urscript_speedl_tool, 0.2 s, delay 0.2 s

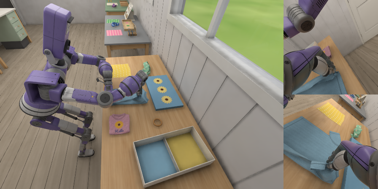R -2 761 785, 4 97 -24, -16 25 96, 0, tips 14 40 125, 22 51 126, 2 48 125, -12 47 122. L -237 800 717, 5 97 -24, -19 24 95, 0, tips 15 -40 125, 23 -51 126, 4 -51 126, -12 -47 122. Base. Camera 841, 3 70 71, 100 -4 0

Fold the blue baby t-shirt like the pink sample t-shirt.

speedl(in_tool([0.006, 0.067, 0.021, 0.12, -0.01, -0.04]), a=5) # right
rq_move(255) # right
set_thumb([0.000, 0.000, 0.000]) # right
set_index([0.000, 0.000, 0.000]) # right
set_middle([0.000, 0.000, 0.000]) # right
set_ring([0.000, 0.000, 0.000]) # right
speedl(in_tool([-0.005, 0.019, 0.008, 0.16, 0.01, 0.00]), a=5) # left
rq_move(254) # left
set_thumb([0.000, 0.000, 0.000]) # left
set_index([0.000, 0.000, 0.000]) # left
set_middle([0.000, 0.000, 0.000]) # left
set_ring([0.000, 0.000, 0.000]) # left
set_base([0.000, 0.000, 0.00])
